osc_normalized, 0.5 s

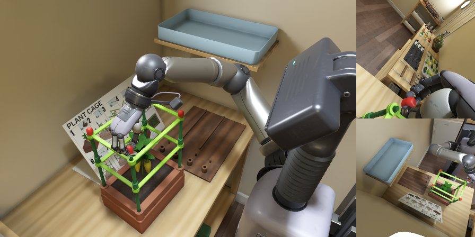R 423 60 1168, 0 0 -100, 19 98 0, 11, tips 13 28 104, 20 51 105, 5 51 105, -8 36 47. Base. Camera 87 392 1657, 39 -65 -65, -85 -52 1

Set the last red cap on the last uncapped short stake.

[0.002, -0.017, -0.109, 0.041, -0.012, 0.000, 1.00, 0.000, 0.000, 0.000, 0.000, 0.000, 0.000, 0.000, -0.009, -0.002, 0.000, 0.000, 0.000, 0.000, 0.000, 0.000]
